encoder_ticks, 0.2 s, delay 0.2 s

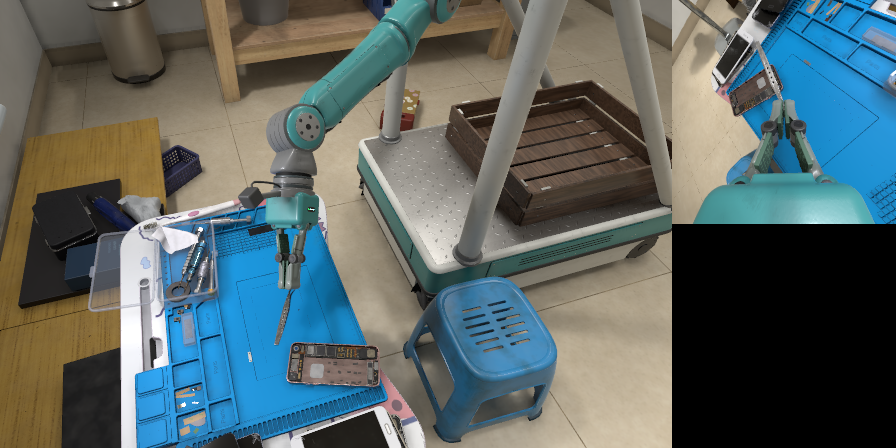R joints -34 12 68 38 -45 -24, 790 451 80, 26 70 -67, 69 -62 -38, 1. Camera 859 895 673, -21 -66 -72, -95 30 1
1662,2187,2824,2479,1537,1776,1

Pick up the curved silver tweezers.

1686,2128,2859,2651,1554,1823,0
